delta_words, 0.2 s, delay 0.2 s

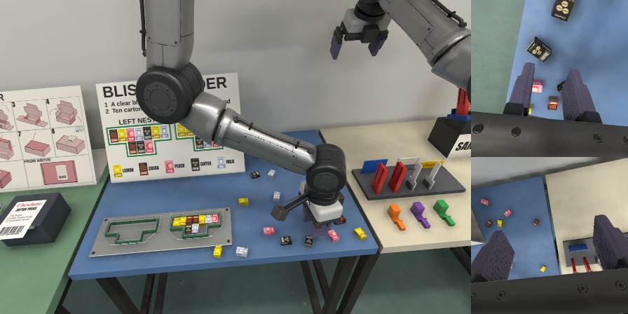R 302 252 743, -2 93 37, 100 0 6, 94. L 153 528 390, 0 100 0, -22 0 98, 35. Base. Camera 576, -4 63 78, 100 6 0

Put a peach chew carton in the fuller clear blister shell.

R right 0 L right 46 down 12 near 3 ccw 2 B500500500
